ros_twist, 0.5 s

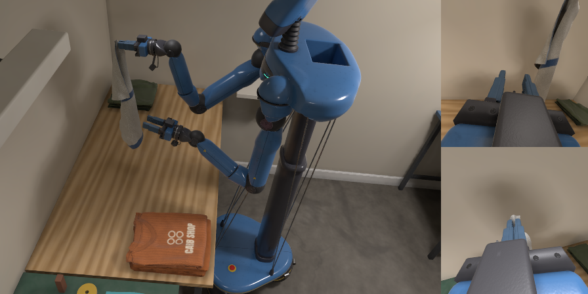R 703 -124 712, 98 -16 -10, -16 -99 0, 5. L 570 58 453, 97 -21 13, -22 -98 2, 39. Base. Camera 323 1342 1479, -5 -75 -66, -99 -2 10

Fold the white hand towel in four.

right_twist: {linear: {x: 0.026, y: 0.066, z: -0.003}, angular: {x: 0.00, y: 0.01, z: -0.08}}
right_gripper: {position: 0.007}
left_twist: {linear: {x: -0.004, y: -0.072, z: -0.048}, angular: {x: -0.05, y: -0.23, z: -0.12}}
left_gripper: {position: 0.036}
cmd_vel: {linear: {x: 0.000, y: 0.000}, angular: {z: 0.000}}
